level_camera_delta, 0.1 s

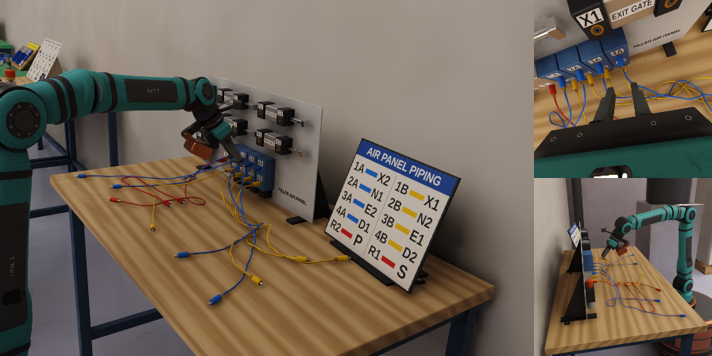R -73 448 1509, 49 83 27, 48 0 -88, 28. Base. Camera 617, 2 32 95, 100 -5 0

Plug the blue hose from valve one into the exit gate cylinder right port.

R467503512499533501500 B500500500
